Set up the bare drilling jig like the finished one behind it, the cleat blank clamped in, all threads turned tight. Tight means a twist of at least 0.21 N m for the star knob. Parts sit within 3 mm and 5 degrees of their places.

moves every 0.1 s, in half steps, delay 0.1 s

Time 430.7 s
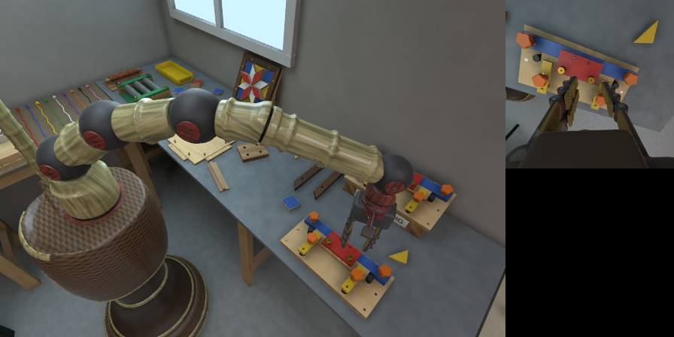C546 R570668343500600500590500456043e469575366

R493448530500534500500
R493450530502534501500
R493454526502532501500
R494464520500524500500
R495476513500516500500
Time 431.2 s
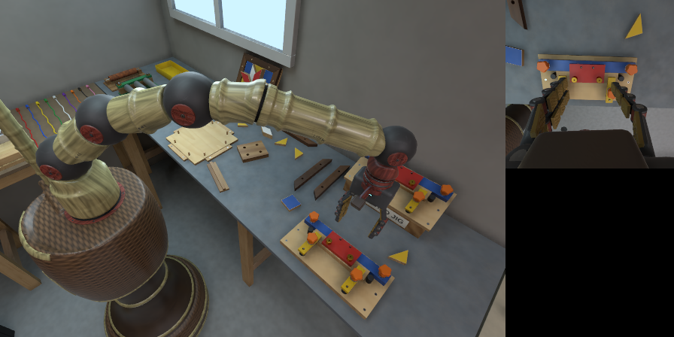C546 R569655351500600500570500429080e467569370

R495488509500508500500
hold
hold
hold
hold
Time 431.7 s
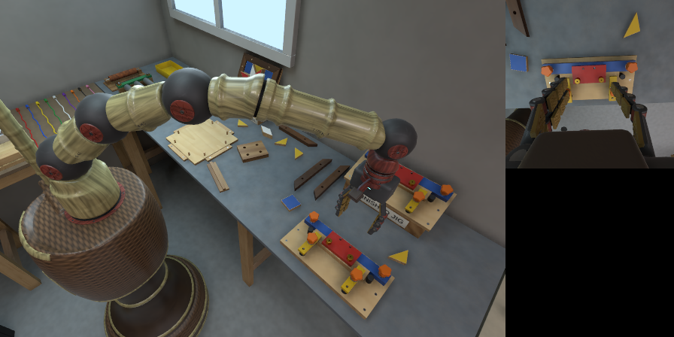C546 R569653353500600500566500425080e466567371

hold
hold
hold
hold
hold
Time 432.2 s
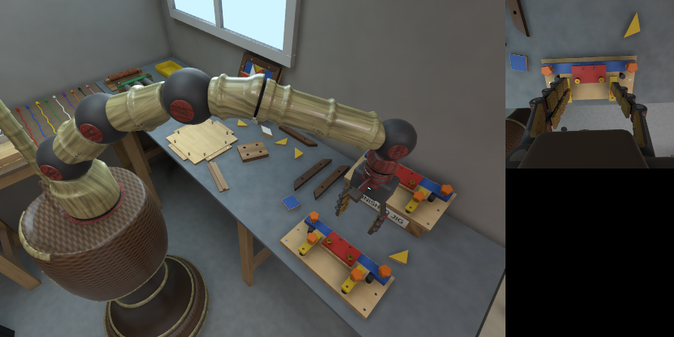C546 R569653353500600500566500425080e466567371

done
